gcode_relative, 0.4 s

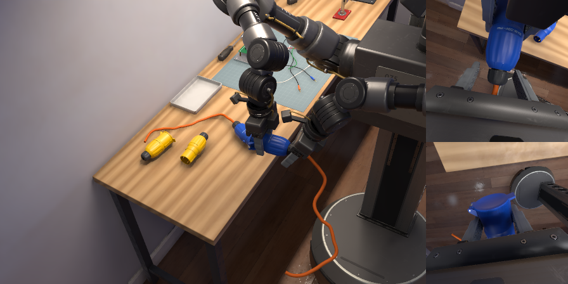R 435 -300 266, 0 7 -100, -99 -11 -1, 52. L 428 -220 260, 5 -47 -88, -99 -12 0, 66. Camera 1199 150 1191, -54 -45 -71, -55 83 -10

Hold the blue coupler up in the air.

T1 G91 G1 X0.0 Y0.0 Z0.0 A0.0 B0.0 C0.0 S42.4
T2 G91 G1 X0.1 Y-0.1 Z-0.3 A0.0 B0.0 C0.0 S24.5
